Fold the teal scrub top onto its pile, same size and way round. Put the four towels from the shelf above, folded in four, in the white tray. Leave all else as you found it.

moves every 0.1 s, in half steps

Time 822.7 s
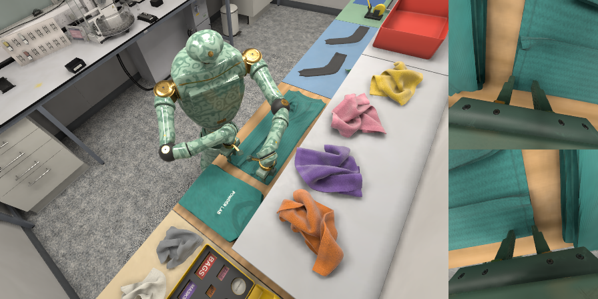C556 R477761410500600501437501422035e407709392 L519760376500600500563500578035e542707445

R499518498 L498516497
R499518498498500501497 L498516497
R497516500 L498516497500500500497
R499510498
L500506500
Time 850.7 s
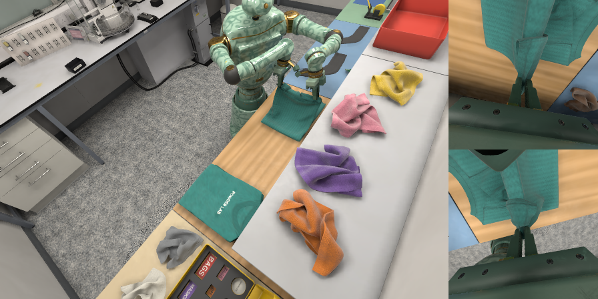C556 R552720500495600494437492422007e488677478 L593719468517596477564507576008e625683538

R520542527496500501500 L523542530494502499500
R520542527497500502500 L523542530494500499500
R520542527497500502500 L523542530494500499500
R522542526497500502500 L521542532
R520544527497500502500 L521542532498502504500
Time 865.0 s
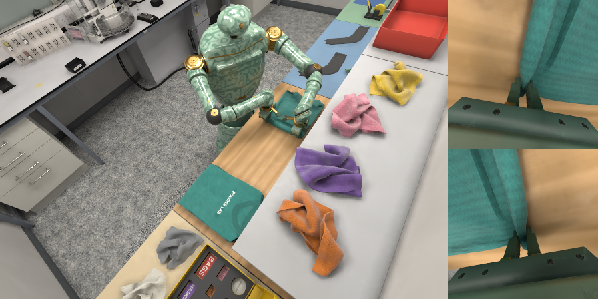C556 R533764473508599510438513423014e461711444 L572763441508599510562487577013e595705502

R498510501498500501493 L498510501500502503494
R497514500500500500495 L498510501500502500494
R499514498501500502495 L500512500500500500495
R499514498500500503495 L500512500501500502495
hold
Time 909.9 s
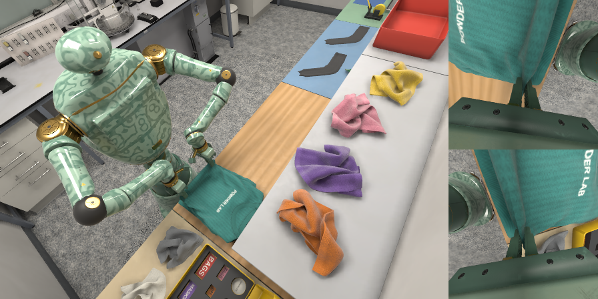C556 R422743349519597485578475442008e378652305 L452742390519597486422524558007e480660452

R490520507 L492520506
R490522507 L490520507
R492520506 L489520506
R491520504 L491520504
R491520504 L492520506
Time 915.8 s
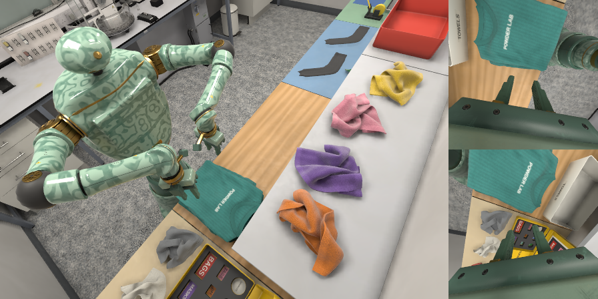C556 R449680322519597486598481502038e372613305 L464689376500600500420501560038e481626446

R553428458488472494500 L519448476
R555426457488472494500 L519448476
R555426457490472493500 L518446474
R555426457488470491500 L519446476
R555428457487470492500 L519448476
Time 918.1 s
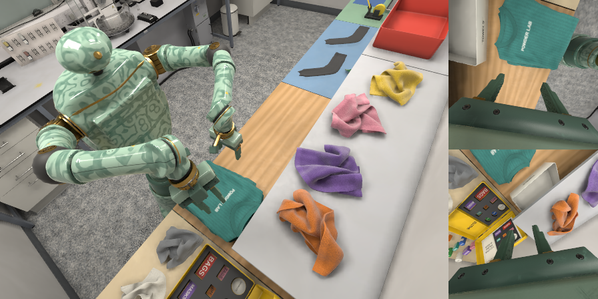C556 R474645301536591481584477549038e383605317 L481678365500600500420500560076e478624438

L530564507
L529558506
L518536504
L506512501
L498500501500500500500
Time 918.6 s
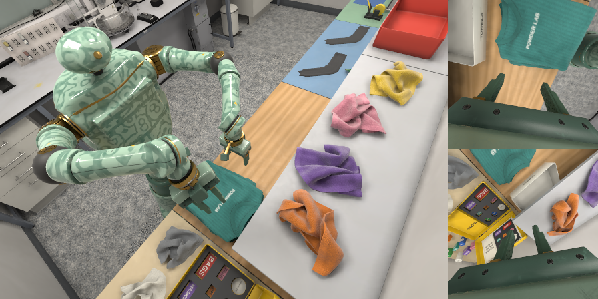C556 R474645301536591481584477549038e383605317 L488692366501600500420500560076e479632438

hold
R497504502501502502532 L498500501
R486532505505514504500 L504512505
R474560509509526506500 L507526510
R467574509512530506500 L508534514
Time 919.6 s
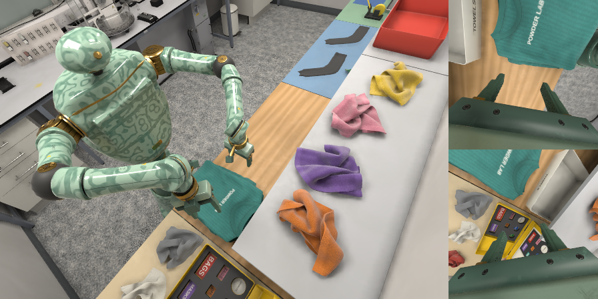C556 R463672304523596483597479510070e379613309 L491704371500600500420500560076e481639442

R465576513512532506500 L508534514
R465576513510532507500 L508534514
R466574511510532507500 L510534513
R467574512512532506500 L508534514
R467576512512532506500 L508534514
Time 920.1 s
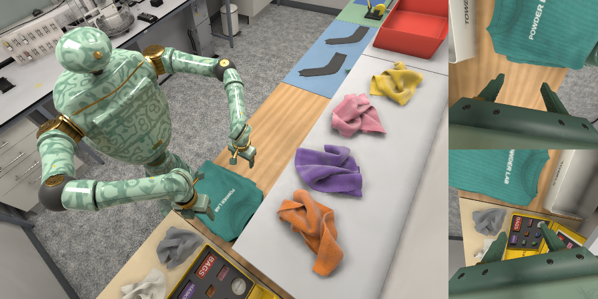C556 R454693307513598488597485479070e377622305 L493714374500600500420500560076e481645444

R467574512512530506500 L508534514
R468574514512530506500 L510534513
R470578513512530506500 L508538514
R473586508509524506500 L506552511e496524501
R478594504506518505500 L504564509e492530496
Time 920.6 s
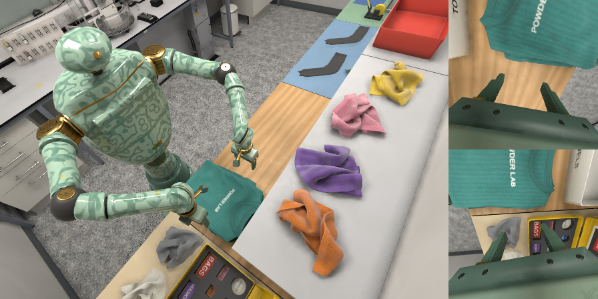C556 R447712310506600496589493455070e376634303 L496723377500600500420500560076e481651446

R478600504504516505500 L502570506e490538493
R478602504504516505500 L502572506e488542491
R480600503504516505500 L503572508e486542491
R481592502502514503500 L503566508e486538491
R487556502501508502500 L501542504
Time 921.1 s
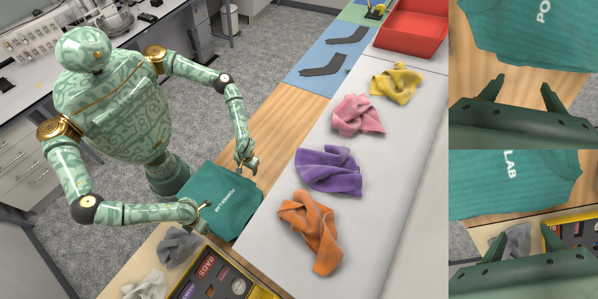C556 R442738311500600499581499442070e378650305 L497742379500600500420500560076e478661443

R494520502
hold
hold
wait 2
R500498500 L500498500
hold
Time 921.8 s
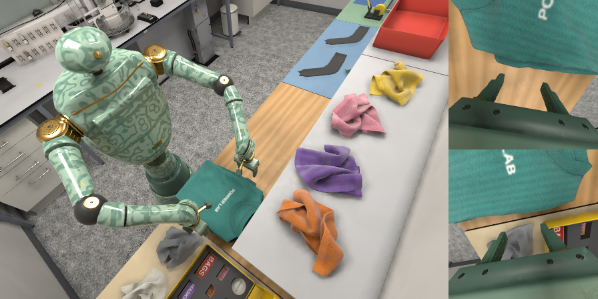C556 R441743311500600500580500440070e378652306 L497745379501600500420500560076e477662443

hold
hold
R508514497 L499516498
R516532495 L497532500
R518542494 L498540501
R518542494 L501538502
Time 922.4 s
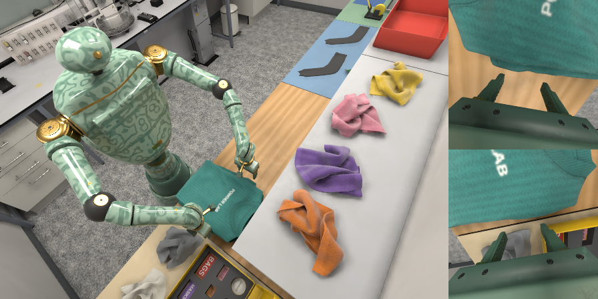C556 R444750310499600500580500440070e381657309 L497752379501600500420500560076e475666441

R520540493 L498538501
R521538494 L496536498
R517524500 L494524495
R513510508 L490508487
R508500511 L488500484500500500500
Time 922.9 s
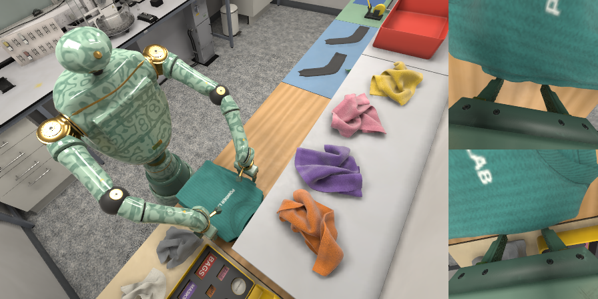C556 R448757310500600500580500440070e387664317 L496758377501600500420500560076e472670438

R507498512 L485496484
R508498511 L485494484
R508496511 L489492486
R507496512 L489490486
R507494512 L489488486
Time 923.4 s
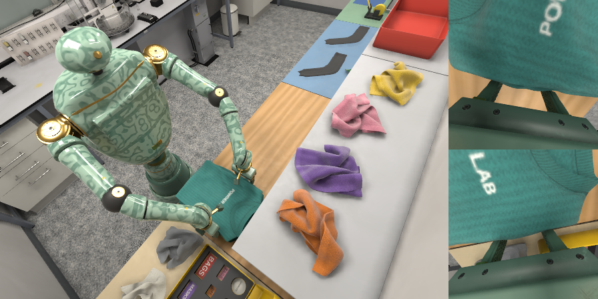C556 R450756312499600499580500439070e388664319 L493757374501600501420500560076e470670435

R508494514 L486488485
R509494516 L484488482
hold
R501498502502500499500 L496496495
hold
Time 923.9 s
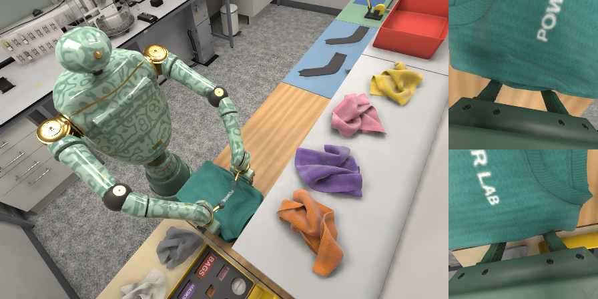C556 R451755314500600500580500440070e389664319 L491755371501600500420500560076e470669433

hold
hold
hold
hold
hold
hold
hold
hold
L498500501
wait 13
R492496489 L507498510
R484490479 L514492519
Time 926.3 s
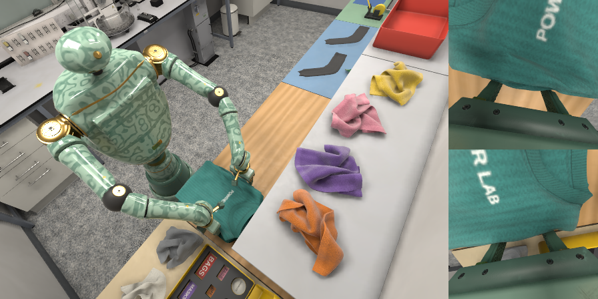C556 R451755313500600500580500440070e389663319 L492755372500600500420500560076e471669434

R482480476 L517482522
R484470482 L512470519e521476522
R489454488 L506454511
R495438494 L502440503
R498430497 L500434500
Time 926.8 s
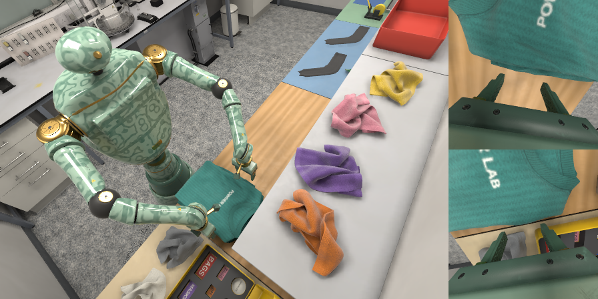C556 R448747309500600500580500440070e384656311 L495747376501600500420500560076e476663440

R499428498500498500500 L499430498
R506418498498490497500 L495424494
R516406498494482495500 L489418486
R522398496492478493500 L487416482
R522398496492476493500 L487414482e507448492
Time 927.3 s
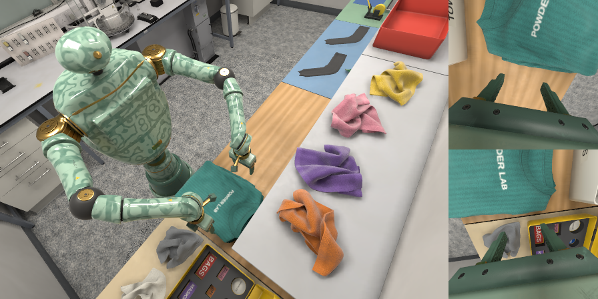C556 R451722308504600496586494449070e381641306 L493725373500600500420500560076e480652442

R522398496492476493500 L487414482e504446489
R522398496491476492500 L486414481e502448489
R523398498493478490500 L486416481
R523398498494478492500 L487416482
R524398495492476493500 L487414482
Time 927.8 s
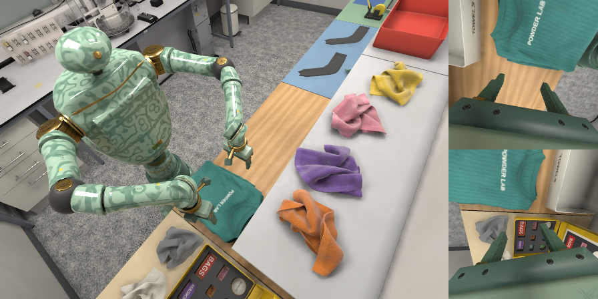C556 R457695307513599491594485469070e379625306 L489703368500600500420500560076e480638440

R522406496492478493500 L487420482
R513440500494486495500 L490450490
R504478502 L496482498
L500498500
hold
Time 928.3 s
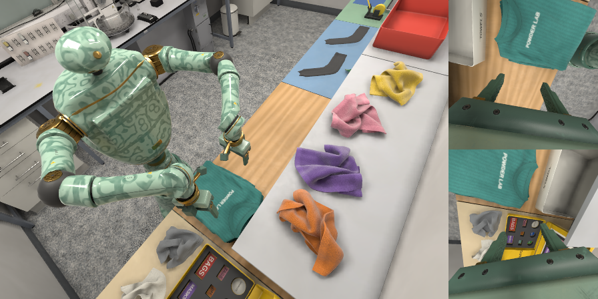C556 R460682307518598488596480481070e379618308 L487692366500600500420500560076e479632438

hold
hold
L497500502
R497500500
L498500501
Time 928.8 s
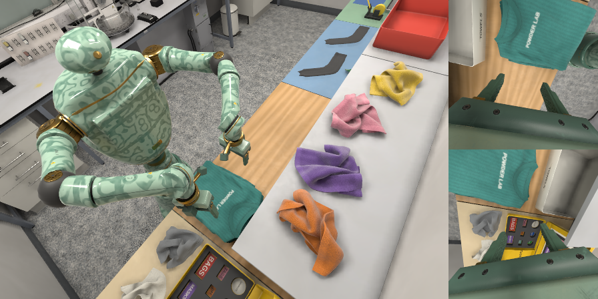C556 R460682307518598488596480480070e379618307 L487692366500600500420500560076e479632438

hold
hold
R506486501504512492474 L498482494498514497468
R510474500508526487500 L497468490497528492500
R510468500508532484500 L495460486496534491500
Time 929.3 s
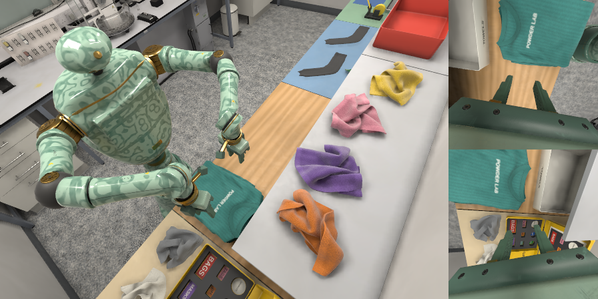C556 R461679307522597489592475468044e377618307 L487688365503600498429503570044e479631438

R510466500505532484500 L495460486496536491500
R512466499505532484500 L495460486496536491500
R512468499507532482500 L495460486497534490500
R512468499507530482500 L495460486496534491500
R510468500507530482500 L495460486496536491500
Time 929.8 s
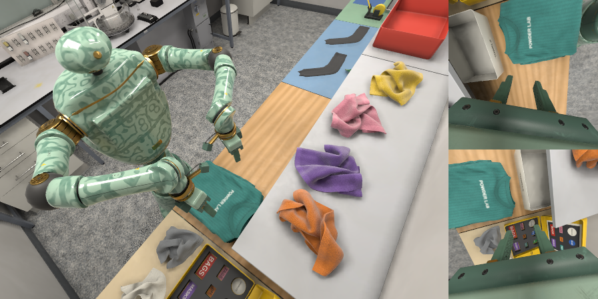C556 R464671306534593487574465442044e374616305 L486677361511599492456512589044e479627437

R510468500507532482500 L496462485496534491500
R512468499505532484500e494484502 L496462485496534491500
R510468497506532485500 L494460485496534491500
R510468497508530484500 L495460486497534490500
R512468496507530482500 L496462485497536490500
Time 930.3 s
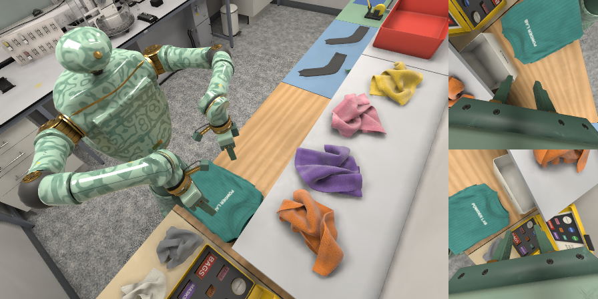C556 R467662305543588481548460422044e372613305 L485667357516598485487517598044e478625437

R514472495510530483500 L499468486497536490500
R517478492512528483500 L505478486499534488500
R519484488515526484500 L510484487500532487500
R519488486516524485500 L512486486502532486500
R519488486516524485500 L512486483501534484500
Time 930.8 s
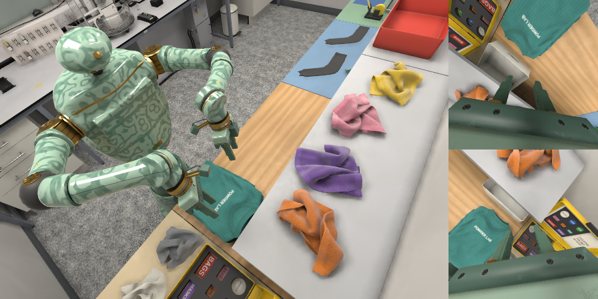C556 R472658302551584481521466408044e372614305 L487662353521595479520517596044e478625436

R520486487515524484500 L511486484501534484500
R522486486517524482500 L512486486500532487500
R519486486517524482500 L512488486500532487500
R519486486517524482500 L512488486499534486500
R519486486515524484500 L512486486501534484500
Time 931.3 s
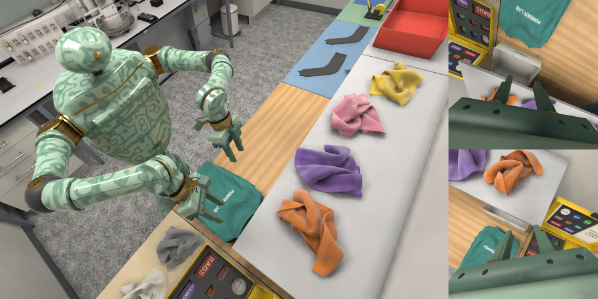C556 R478654298559578481496479402044e373617304 L490658349526592472551512585044e477628434

R521486484515524484500 L512486486501532484500
R521486484515524484500 L511486484502532486500
R519486486518526484500 L511486484502534486500
R519484486518526484500 L511486484499534486500
R518486487515522484500 L509486486499530486500
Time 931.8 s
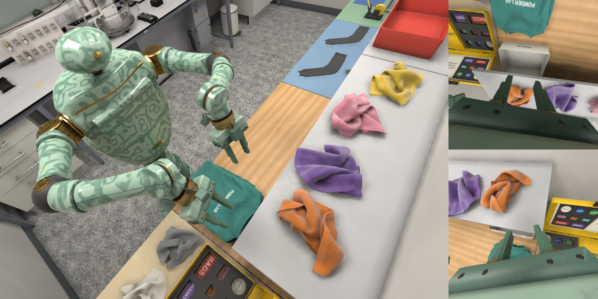C556 R483651294565572478471497404044e375620305 L493655345529589464575502566044e477630433

R511492492507514490500 L507492492501520492500
L500496497500508497500
hold
hold
hold
B501500501
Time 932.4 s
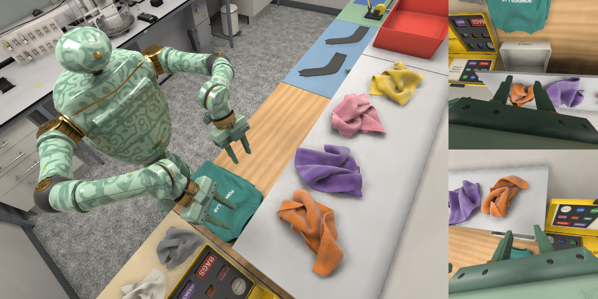C556 R484650293567571477467500405044e376620305 L494654344529588463579500561044e477630433

B504499502
B507498504
B510497506
B513497508
L500500500 B516496510
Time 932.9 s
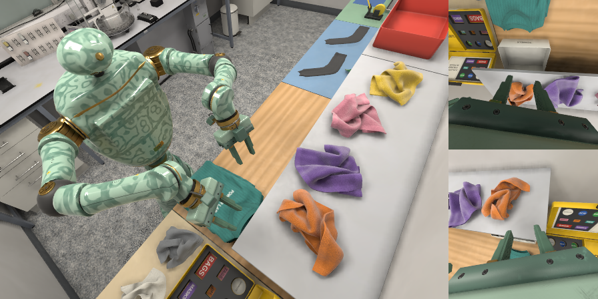C556 R489650292567571478469500405044e380620302 L498654343529588463578500563044e479630431

B518495511
B520495512
B521495512
B522494513
B523494514
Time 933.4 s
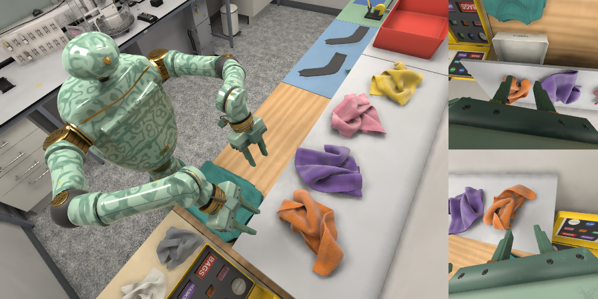C556 R502650289568571481473500404044e393620294 L508654341531588465575500566044e486630428

B524494515
B524494515
B524494514
B523494514
B522494513
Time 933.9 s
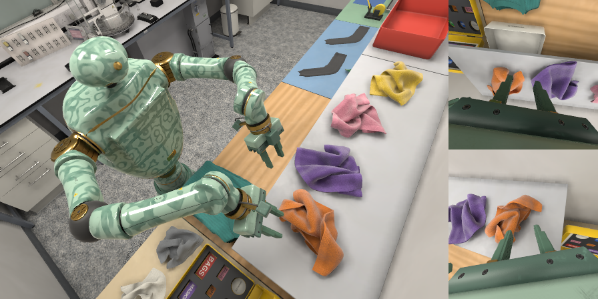C556 R517650287569571485479500402044e408620286 L521654338533588466571500570044e494630425

B520495512
B519496511
B517496510
B514496509
B511497507
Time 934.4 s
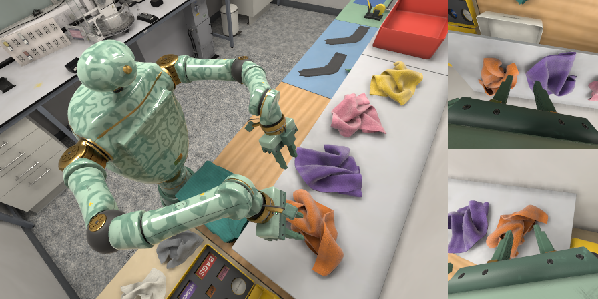C556 R528650286569571487482500402044e420620281 L530654337534588468569500573044e500630422

B509498505
B506498503
hold
hold
hold
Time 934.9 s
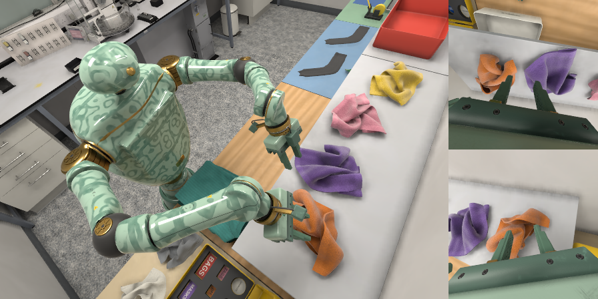C556 R532650285570571488483500401044e423620279 L533654337534588468568500574044e502630422

hold
hold
hold
hold
hold
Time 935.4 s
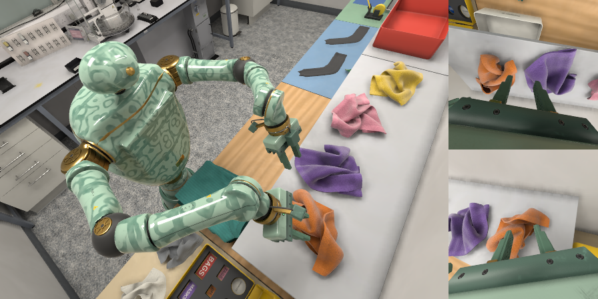C556 R531650285570571488483500401044e423620279 L533654337534588468568500574044e502630422

R504508479499500498488 L502514489500504500488
R511520454500498497500 L504528475500510500500
R514526442 L506536468500512500500
R513526440500498497500 L505534466500512500500
R514524445499498496500 L504534469500512500500
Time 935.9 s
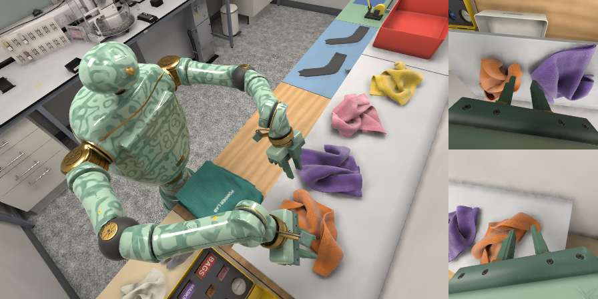C556 R535656273571570489485500401032e423625278 L534662330531588466574500567032e501635417

R513524448499498496500 L504534472500512500500
R513532458499498496500 L506532471499512498500
R516540468499498496500 L504532469499512498500
R518548484499498496500 L506532471500510500500
R518554494499498496500 L505532474500510500500
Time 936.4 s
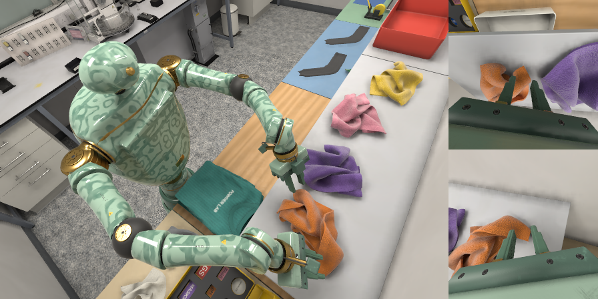C556 R539667264574567491487500401032e427633280 L536671322528589463580500559032e498640410

R519558498499498496500 L505530474500510500500
R519554498 L504528475500510500500
R512534499 L501518484499506498500
R503510500499500498500
L498498501
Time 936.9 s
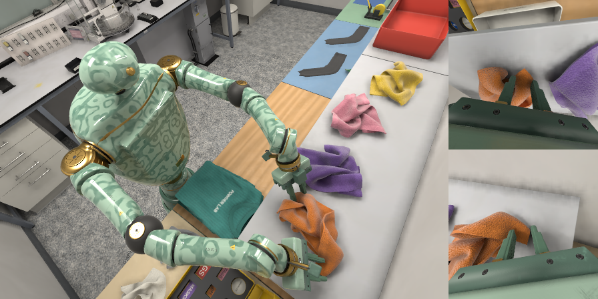C556 R542676264575566491488500401032e430640283 L537676318526588461584500555032e495642405

hold
hold
hold
hold
hold
R501496502
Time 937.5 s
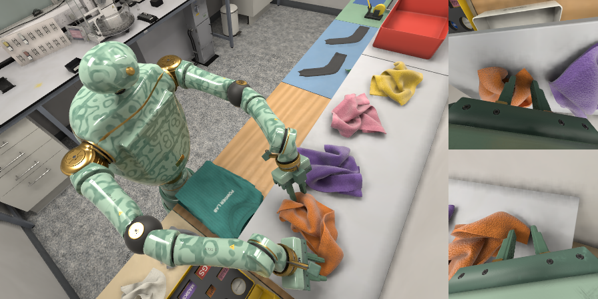C556 R542676264575566491488500401032e430640283 L537676318526588461584500555032e495642405

R501498502 L501498502
L501498502
hold
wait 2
R501506502 L499506498
R502512503 L499514498
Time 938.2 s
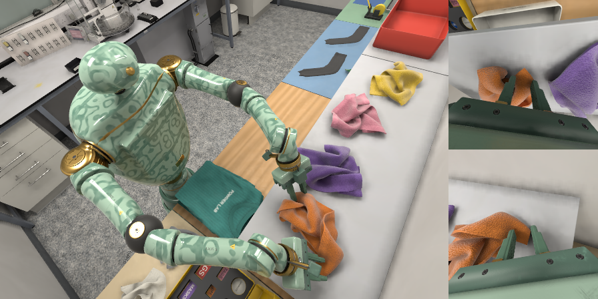C556 R542676264575566491488500401032e430640284 L537676318526588461584500555032e495642405

R504516505 L502518499
R504516505 L502516499
R504516505 L499516498
R504516505 L499516498
R504518505 L502518499
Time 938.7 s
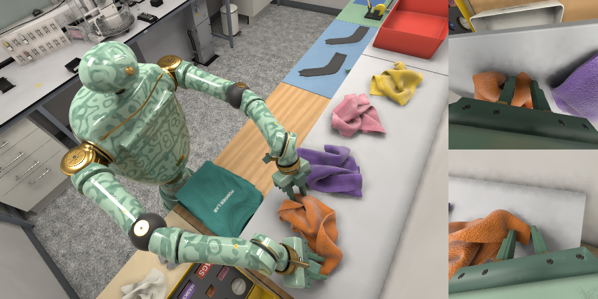C556 R543680265575566491488500401032e432642285 L537680317526588461584500555031e494644404

R505522504 L500524497
R505522504 L500526497
hold
hold
hold
R504514502 L502516499
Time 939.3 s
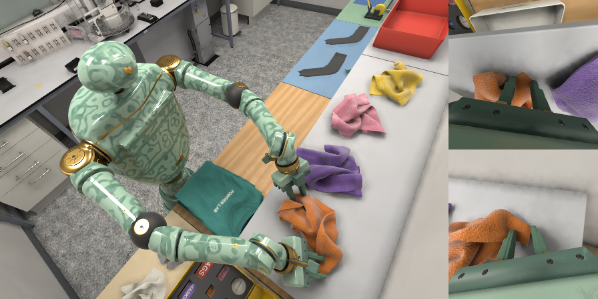C556 R543680266576564491488500401031e432643286 L537680317527587459584500555031e494645404

R502508503 L500508500
R501506504 L500506500
hold
hold
hold
